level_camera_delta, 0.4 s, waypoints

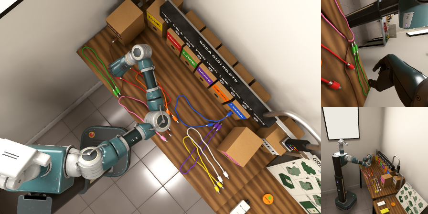R -224 1216 305, -51 80 31, -56 -4 -83, 16, tips 15 25 124, 15 68 125, 6 44 74, -10 40 66, -21 39 59. Base. Camera 1338, 1 100 9, 100 -1 0

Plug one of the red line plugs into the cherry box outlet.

R552533490514499514501t500500500i500500500m500500500r500500500l500500500 B500500500
